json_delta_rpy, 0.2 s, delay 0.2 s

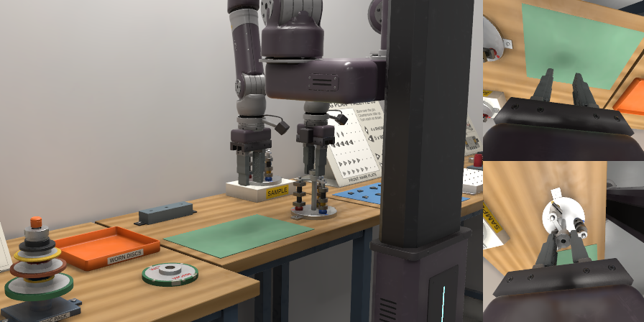R 253 -137 121, 0 0 -100, -100 6 0, 29. L 264 95 130, 0 -1 -100, 0 100 -1, 39. Base. Camera -811 1201 446, 70 -70 -17, -71 -71 0

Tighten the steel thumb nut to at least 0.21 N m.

{"right": {"position": {"x": -0.5, "y": -0.7, "z": -1.0}, "rotation": {"roll": -0.2, "pitch": 0.3, "yaw": -22.2}, "grip": 0.00}}
